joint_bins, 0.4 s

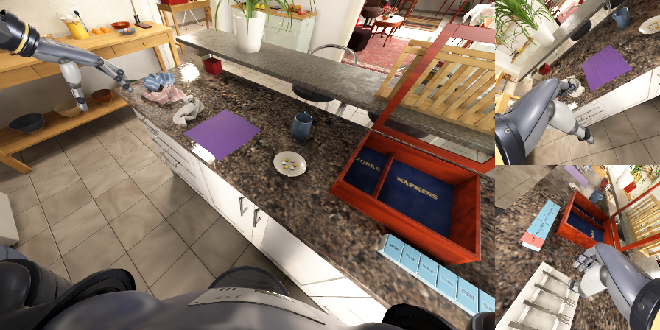R joints 52 126 -80 76 155 -80 -103, 174 -670 124, 1 -1 -100, 73 68 0, 27, tips 15 26 124, 21 68 125, 4 68 126, -12 68 122, -28 71 109. L joints 76 75 -41 94 97 -89 -12, 499 420 255, 0 0 -100, -85 52 0, 96, tips 15 12 123, 21 -106 124, 4 -106 125, -13 -107 122, -28 -104 102. Torso joints 690. Base. Head 6 52. Camera 125 7 485, 62 6 -78, 10 -100 0

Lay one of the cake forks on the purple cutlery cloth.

156 123 114 130 109 130 134 73 128 128 128 128 128 128 128 128 128 128 128 128 128 128 128 128 128 128 128 128 127 128 255 128 128 128 128 128 128 128 128 128 128 128 128 128 128 128 127 128 128 128 128 128
